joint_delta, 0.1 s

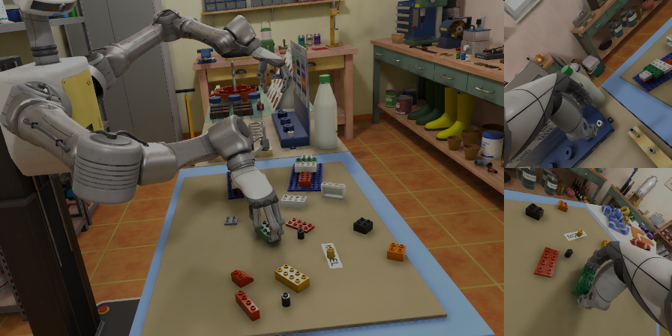R joints 60 65 -75 122 50 -104 135, 596 -341 33, 0 1 -100, 42 -91 0, 57, tips 13 15 134, 25 89 136, 7 89 135, -11 44 68. L joints 96 77 -92 114 74 -53 55, 684 271 228, 0 0 -100, -98 21 0, 44, tips 14 -21 134, 26 -81 135, 7 -81 135, -11 -44 71. Torso joints 677. Base. Camera 575 -1170 520, 0 93 -37, 99 -4 -9

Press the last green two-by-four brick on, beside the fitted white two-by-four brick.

R531487501501516492480485t504545486i498475495m499475493r500500498 L501500500499502500498499t500501500i500499500r500500499 T499 B500500500
